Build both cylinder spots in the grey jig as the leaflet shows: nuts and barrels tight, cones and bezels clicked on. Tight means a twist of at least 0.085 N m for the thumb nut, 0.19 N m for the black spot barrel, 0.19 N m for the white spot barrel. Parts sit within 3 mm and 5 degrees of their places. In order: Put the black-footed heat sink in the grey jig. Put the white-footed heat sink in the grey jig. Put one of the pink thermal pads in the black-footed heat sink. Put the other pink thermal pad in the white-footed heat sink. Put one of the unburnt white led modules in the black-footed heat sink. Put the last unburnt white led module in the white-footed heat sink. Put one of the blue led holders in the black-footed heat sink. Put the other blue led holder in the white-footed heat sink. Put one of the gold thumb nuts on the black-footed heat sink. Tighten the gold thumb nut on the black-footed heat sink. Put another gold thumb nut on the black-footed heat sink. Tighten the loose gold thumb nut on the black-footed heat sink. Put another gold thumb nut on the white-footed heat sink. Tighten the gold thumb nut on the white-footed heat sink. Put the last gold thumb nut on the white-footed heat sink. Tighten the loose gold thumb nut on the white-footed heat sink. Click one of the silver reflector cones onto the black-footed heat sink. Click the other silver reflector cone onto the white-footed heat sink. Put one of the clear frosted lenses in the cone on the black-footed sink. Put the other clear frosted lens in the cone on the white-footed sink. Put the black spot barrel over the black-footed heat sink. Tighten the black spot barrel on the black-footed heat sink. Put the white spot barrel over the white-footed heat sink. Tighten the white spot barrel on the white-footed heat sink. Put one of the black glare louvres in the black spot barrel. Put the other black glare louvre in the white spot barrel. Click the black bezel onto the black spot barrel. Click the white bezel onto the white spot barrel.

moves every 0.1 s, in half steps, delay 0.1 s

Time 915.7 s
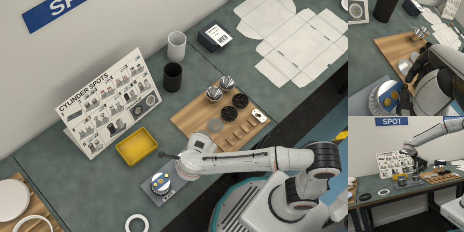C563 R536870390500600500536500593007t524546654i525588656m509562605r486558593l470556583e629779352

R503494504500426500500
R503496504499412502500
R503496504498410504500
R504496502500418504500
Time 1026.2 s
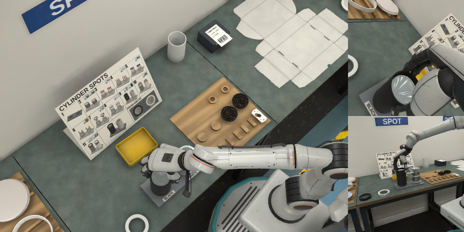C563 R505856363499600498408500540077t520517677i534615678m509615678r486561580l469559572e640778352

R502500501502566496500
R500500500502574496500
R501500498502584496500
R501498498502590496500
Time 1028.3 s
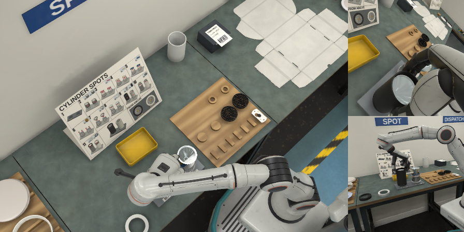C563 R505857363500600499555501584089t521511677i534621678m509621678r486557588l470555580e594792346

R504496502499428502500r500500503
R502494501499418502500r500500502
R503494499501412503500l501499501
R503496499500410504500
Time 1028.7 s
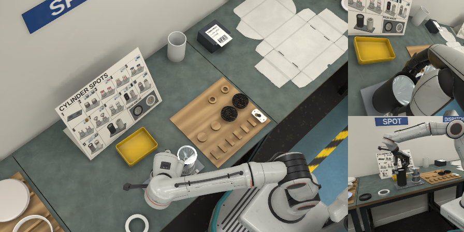C563 R505857363501600499508501600089t521512677i534621678m509621678r486557593l469556584e608784346

R503496499498406504500
R503496499498408504500
R502496501497410505500
R504496502499420506500
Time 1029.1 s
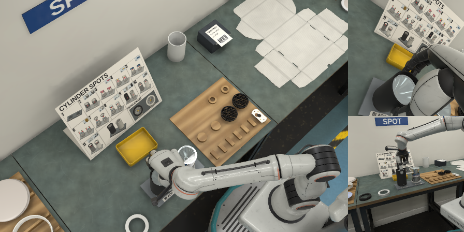C563 R505857363502600499442502581089t521512677i534621678m509621678r486557594l470556584e629779350

R504496502499436506500
R504496502498446504500
R503496504498450504500
R501496503498450504500
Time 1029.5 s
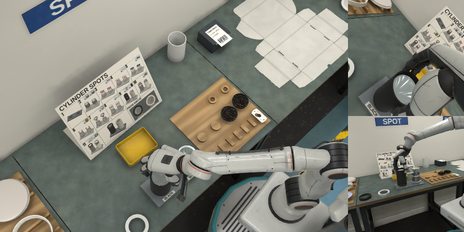C563 R505857363502600500409502541089t521512677i534621678m509621678r486557594l470556584e638778352

R501498503499450502500
R501498503499452502500
R503498504497454501500
R503498504497452501500
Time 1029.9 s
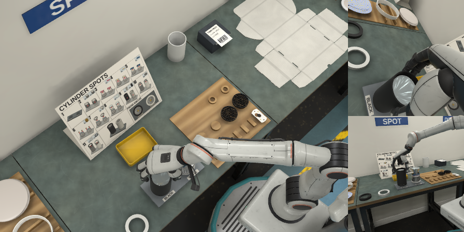C563 R504856363501600501400501503089t521512677i534621678m509621678r486557594l470556584e639778352

R501498503497448501500
R499498502497446501500
R499498502497446501500
R502498501498440499500
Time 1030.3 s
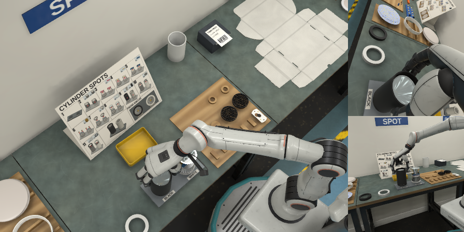C563 R504856363500600500407500464089t521512677i534621678m509621678r486557594l470556584e633778354

R502500501498432499500
R502500501496426498500
R501500503497418496500
R502500501499414497500
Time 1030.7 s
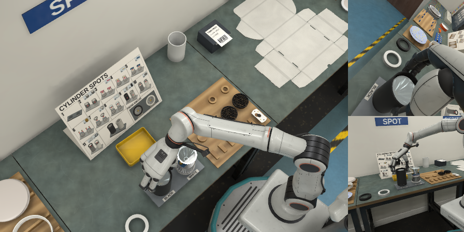C563 R504856362499600500436500423089t521512677i534621678m509621678r486557594l470556584e620781359

R502500501499414497500
R502500501497416496500
R500500500498438495500t500505500i500494500m500494500
R500500500498472495500t500511500i500488500m500489500
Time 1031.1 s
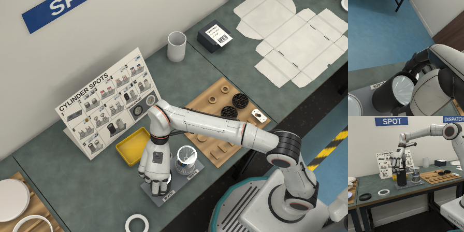C563 R504856363498600500497500400089t521512677i534621678m509621678r486557594l470556584e600789365

Rt500504500i500495500m500494500
Rt500506500i499500500m500500499r500500499l500500499
R504498500501500498500t501516499i499496500m500497499r500500496l500500496
Rt502525497i499490499m500491498l501500496
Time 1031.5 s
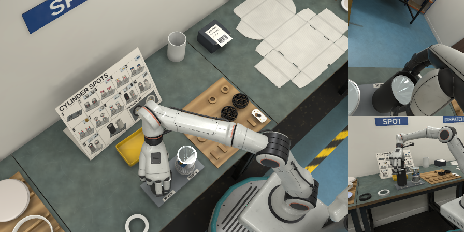C563 R504856363500600499509499400080t521515677i534616678m509616678r486557594l470556584e595792366

R503498499i499489499m500490498r500500496l501501496
Rt502525497i499485499m500486498r500500496l501501496
Rr500501496
Rr500501496l500501497
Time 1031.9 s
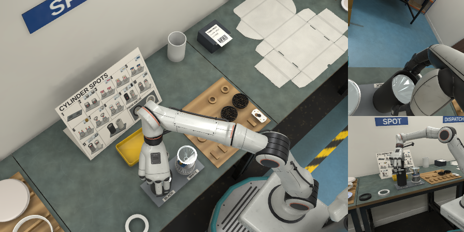C563 R504856363500600499509499400077t521518677i534616678m509616678r486557588l470557579e595792366

Rt501526497r500501496l500501497
R504498500500518500500
R504498500500552500500r499501497l500501497
R504498502499576502500
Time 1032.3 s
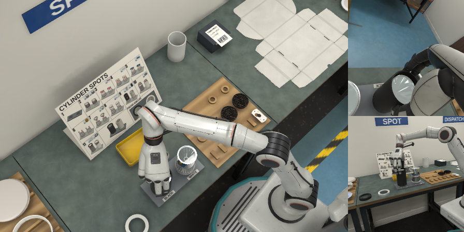C563 R504856362501600499504499400077t521517677i534615678m509615678r486558583l470558575e596792366

R502498501501586503500t503526497r499502498l500501498
R502498501501588503500
R504498502500586504500
R504498502502580505500r500502499
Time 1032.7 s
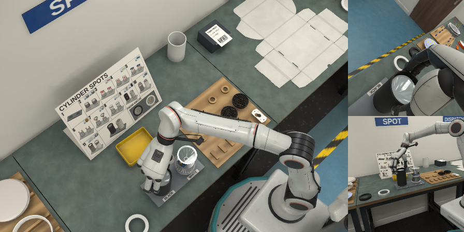C563 R504856363502600499446500416077t521517677i534615678m509615678r485559581l469559573e614783361

R504498500503570504500
R504498500503562504500
R504498500503558504500
R504498500503556504500
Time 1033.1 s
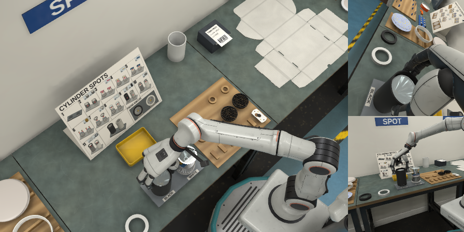C563 R504856363501600498410500457077t521517677i534615678m509615678r486561580l469559572e630779355

R503498499502552501500
R503498499502550501500
R503500499502548501500
R503498499502548501500t504527497
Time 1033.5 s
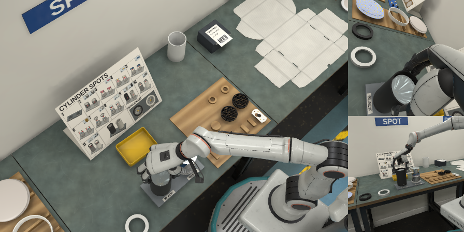C563 R504856363501600498400501497077t521517677i534615678m509615678r486561580l469559572e638778352

R503498499503548499500
R502498501503548499500
R502500501503552499500
R501500498501558498500
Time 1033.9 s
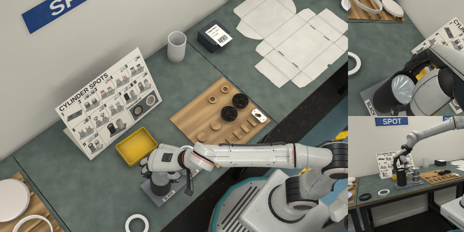C563 R505857363500600499406500533077t521517677i534615678m509615678r486561580l469559572e640778352

R501498498501562498500
R500500500501572498500
R500500500502582496500
R500498500502590496500
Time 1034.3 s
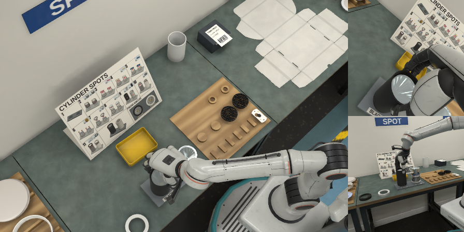C563 R505857363499600498433501574077t522517677i534615678m509615678r486561580l469559572e634778351

R500500500502590496500
R501500498502590496500
R500498500502590496500
R500498500500586496500
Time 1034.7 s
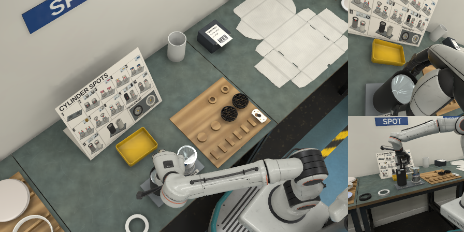C563 R505857363499600499495501600077t522517677i534615678m509615678r486561580l469559572e614782347

R502500501499582497500
R502500501499564497500t501515499i499492500m500493499
R502500501499532497500t500501500i500499500m500499500
Rt500499500i500501500m500501500
